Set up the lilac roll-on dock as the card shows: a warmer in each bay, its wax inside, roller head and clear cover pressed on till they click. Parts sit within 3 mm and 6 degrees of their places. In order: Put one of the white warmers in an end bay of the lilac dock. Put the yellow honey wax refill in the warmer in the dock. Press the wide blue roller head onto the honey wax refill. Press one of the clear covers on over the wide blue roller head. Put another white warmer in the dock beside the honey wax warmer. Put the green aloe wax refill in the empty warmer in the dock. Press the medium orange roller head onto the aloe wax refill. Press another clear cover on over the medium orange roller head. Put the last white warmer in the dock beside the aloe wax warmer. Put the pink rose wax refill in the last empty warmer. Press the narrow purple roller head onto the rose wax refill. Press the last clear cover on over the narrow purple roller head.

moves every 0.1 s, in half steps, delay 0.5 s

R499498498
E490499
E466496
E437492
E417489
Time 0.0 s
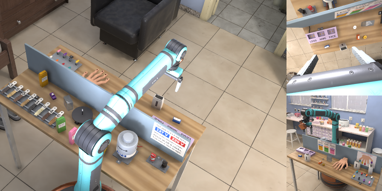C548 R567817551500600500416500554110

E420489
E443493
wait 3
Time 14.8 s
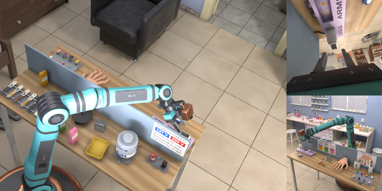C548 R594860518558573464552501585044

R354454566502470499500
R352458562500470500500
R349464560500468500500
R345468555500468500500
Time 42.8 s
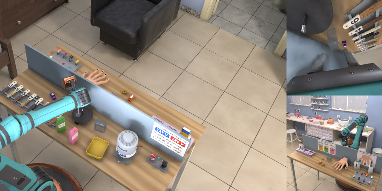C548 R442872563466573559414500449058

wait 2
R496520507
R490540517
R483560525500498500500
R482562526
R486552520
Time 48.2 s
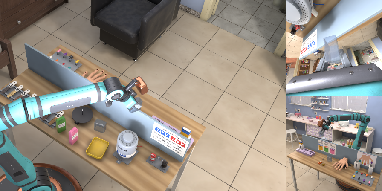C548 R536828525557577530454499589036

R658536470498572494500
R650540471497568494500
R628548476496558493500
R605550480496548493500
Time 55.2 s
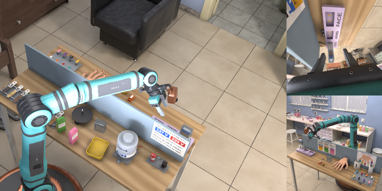C548 R567849537550585485528501596057

R353510588500462528500
R352510588499462528500
R351510586497462528500
R351508587493464529500
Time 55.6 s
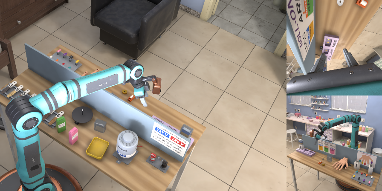C548 R543851552539592497506500600057

R352510583492464529500
R354508583491464527500
R354510583491464527500
R353508583490462526500
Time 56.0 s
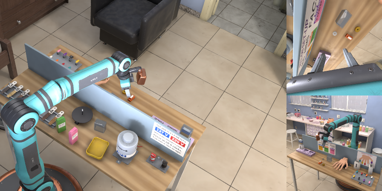C548 R519853567524597503485500599057

R354510582489462526500
R355510581487462525500
R355508582486464524500
R355510582482464524500
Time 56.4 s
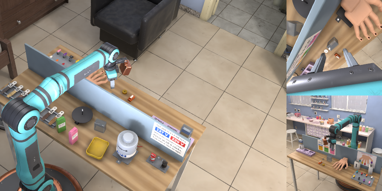C548 R495855581508600502464501593057

R356508580482464521500
R356510578481464520500
R357508578481464521500
R358510578480464520500
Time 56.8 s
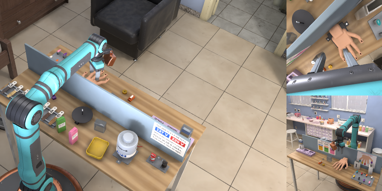C548 R471856595495600496445501583057

R360510578479464518500
R360512577478464517500
R364512574477464516500
R371516569478466514500
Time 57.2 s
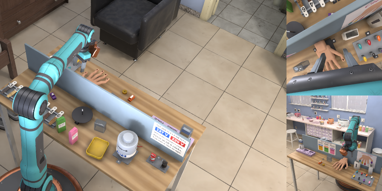C548 R447858608485598484429501570057

R384518560481470511500
R403522547482476509500
R428528529487482506500
R452530514491488504500
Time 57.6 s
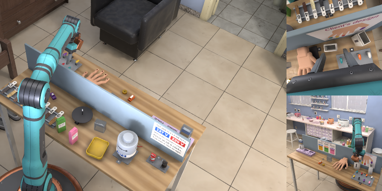C548 R423860621481593468415501553057

R474522503
hold
R497502499
hold
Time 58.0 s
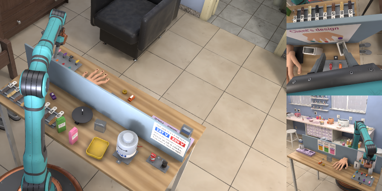C548 R403863632483587454407500536057

hold
hold
hold
R503498495
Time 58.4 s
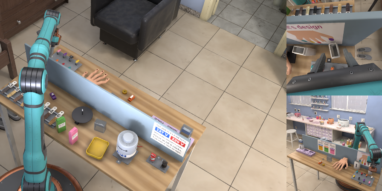C548 R397867634484585450405501531057

hold
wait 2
R501496497
hold
hold
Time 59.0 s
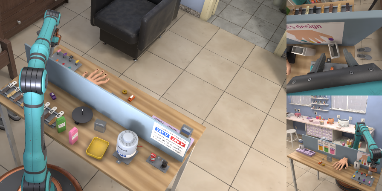C548 R397868634484585450405500531057

R501514489500498500500
R498532482501494502500
R496548476
R495552477
R496544480
R498532486
R499516490
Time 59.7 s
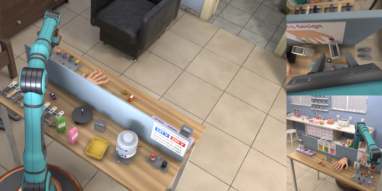C548 R397869633484585450405500531057

hold
hold
R499498498500500500487
hold
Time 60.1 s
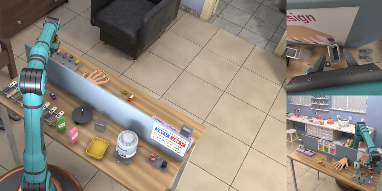C548 R396877630484585449404500529057

hold
hold
R501498498500500500488
hold
